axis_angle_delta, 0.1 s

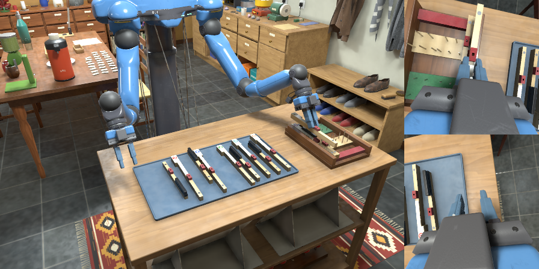R 653 -394 128, 61 1 -79, 2 -100 0, 34. L 727 357 118, 61 -2 -79, -2 -100 1, 13. Base. Camera 1559 -524 775, -78 35 -52, 43 90 -2

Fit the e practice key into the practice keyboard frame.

right position: 0.0 0.0 0.0
left position: 0.4 5.2 -0.4; rotation: 0.45 -0.46 0.76 0.2; gripper: 0.0
base: 0.0 0.0 0.0
